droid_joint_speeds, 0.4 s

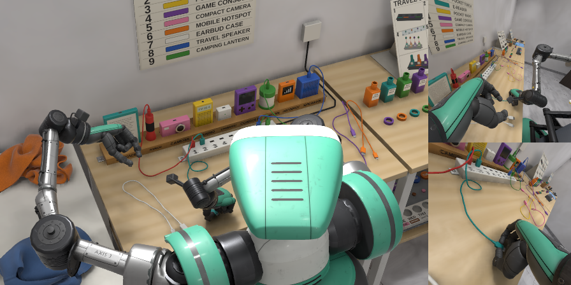R joints 98 9 -108 99 68 -105 153, 442 -12 -5, 0 0 -100, 48 -88 0, 2, tips 17 34 106, 18 58 107, 6 44 63, -10 41 57, -21 40 52. L joints 100 54 -79 73 143 -88 -16, 507 196 252, -60 -43 -68, -58 82 -1, 11, tips 15 -28 124, 15 -65 125, 6 -43 75, -10 -40 66, -22 -40 59. Torso joints 200. Base. Camera -600 461 1324, 67 -30 -67, -41 -91 1

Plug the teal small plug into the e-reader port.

[0.13, 0.11, 0.16, 0.15, 0.11, -0.07, -0.07, 1.00, 0.001, 0.003, -0.001, 0.002, -0.002, 0.000, 0.000, 0.000, 0.000, -0.002, 0.001, -0.002, -0.001, 0.003, -0.002, -0.01, 0.00, 0.00, 0.05, 0.00, 0.04, 0.03, 0.88, 0.000, 0.000, 0.000, 0.000, 0.000, 0.000, 0.000, 0.000, 0.000, 0.000, 0.000, 0.000, 0.000, 0.000, 0.000, 0.001, 0.000, 0.000, 0.000]
